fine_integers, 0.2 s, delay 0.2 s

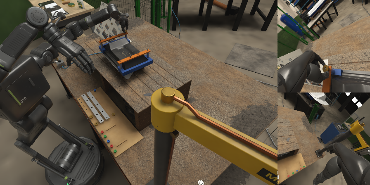R 431 71 639, 0 0 -100, 100 0 0, 96, tips 15 -12 123, 21 106 124, 4 106 125, -13 107 122, -28 104 102. L 291 834 398, 0 0 -100, -13 -99 0, 11, tips 16 -29 124, 16 -66 125, 7 -45 74, -10 -41 66, -21 -40 60. Base. Camera 885 -399 1090, -27 63 -73, 94 33 -5
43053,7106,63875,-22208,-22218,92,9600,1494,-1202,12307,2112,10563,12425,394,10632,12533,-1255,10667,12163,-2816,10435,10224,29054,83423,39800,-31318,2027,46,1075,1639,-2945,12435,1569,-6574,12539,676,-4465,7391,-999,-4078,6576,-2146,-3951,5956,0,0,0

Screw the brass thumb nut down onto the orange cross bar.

43065,7091,63871,-22206,-22212,98,9600,1492,-1200,12307,2112,10562,12425,393,10631,12533,-1256,10666,12164,-2816,10434,10224,29039,83408,39781,-31321,2029,55,0,661,-3884,12357,2455,-5541,12329,673,-4465,7401,-1002,-4078,6578,-2123,-3953,5970,1,-18,-1
